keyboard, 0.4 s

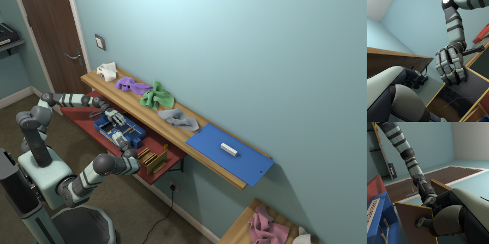R -348 1169 1112, -18 61 77, -58 -70 41, 0, tips 14 33 105, 21 44 105, 4 44 105, -10 43 102. L -348 1149 1178, 52 71 -47, -53 70 48, 81, tips 12 10 103, 17 -88 105, 3 -89 105, -10 -90 102. Base. Camera 2116, 1 69 73, 100 -1 0

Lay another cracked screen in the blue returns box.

R> a1 w1 i1 index 0 2 1 ring 0 1 0 L> x1
